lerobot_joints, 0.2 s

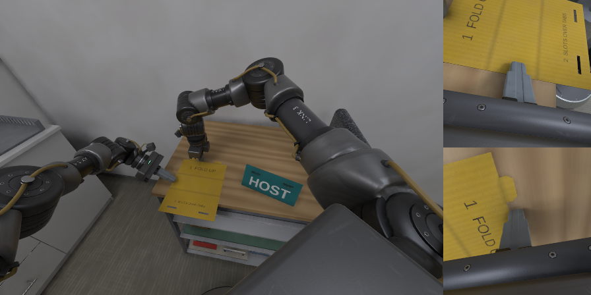R joints 101 21 -118 85 -70 2 107, 605 -239 13, 13 -12 -98, 72 -67 18, 0. L joints 86 -9 -131 36 -12 77 53, 563 -88 16, -54 -58 -61, -73 68 -1, 0. Torso joints 636. Base. Head -32 42. Camera 119 -44 539, 63 -39 -66, -53 -85 0
{"right_j1.pos": 101.2, "right_j2.pos": 21.2, "right_j3.pos": -118.4, "right_j4.pos": 85.5, "right_j5.pos": -69.7, "right_j6.pos": 2.4, "right_j7.pos": 106.8, "right_grip.pos": 0, "left_j1.pos": 86.1, "left_j2.pos": -8.7, "left_j3.pos": -131.5, "left_j4.pos": 36.5, "left_j5.pos": -12.4, "left_j6.pos": 77.0, "left_j7.pos": 53.5, "left_grip.pos": 0, "t1.pos": 635.7, "forward.pos": 0.0, "left.pos": 0.0, "turn_left.pos": 0.0, "pan.pos": -31.9, "tilt.pos": 41.7}

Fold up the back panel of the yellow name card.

{"right_j1.pos": 101.2, "right_j2.pos": 21.0, "right_j3.pos": -118.2, "right_j4.pos": 85.6, "right_j5.pos": -69.8, "right_j6.pos": 2.7, "right_j7.pos": 107.0, "right_grip.pos": 0, "left_j1.pos": 85.7, "left_j2.pos": -9.1, "left_j3.pos": -132.1, "left_j4.pos": 36.0, "left_j5.pos": -12.4, "left_j6.pos": 76.8, "left_j7.pos": 53.4, "left_grip.pos": 0, "t1.pos": 635.0, "forward.pos": -0.2, "left.pos": 0.0, "turn_left.pos": 0.0, "pan.pos": -31.8, "tilt.pos": 41.7}
